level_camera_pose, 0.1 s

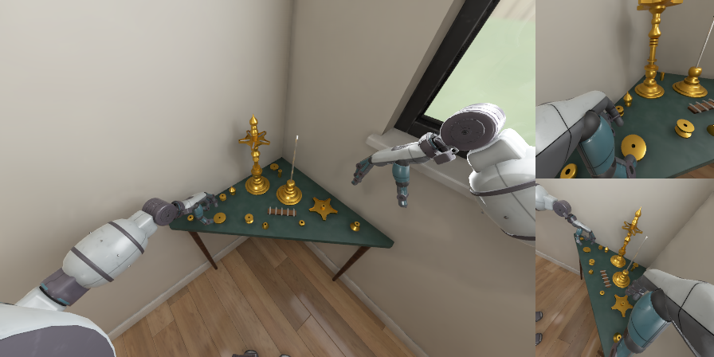R 338 453 360, 4 97 -24, -59 21 78, 119, tips 21 -14 152, 30 130 154, 6 130 154. L -251 755 465, 46 89 -2, -7 1 -100, 40, tips 22 -16 146, 22 -99 147, 8 -54 93. Base. Head 6 48. Camera 805, 0 74 67, 100 0 0
R585613340504597476441521578119t500500500i500500500m500500500 L437689366546589498493501400040t500500500i500500500m500500500 B500500500 E500500

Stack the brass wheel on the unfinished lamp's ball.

L438689366546589498494501400040t499501501m501500500
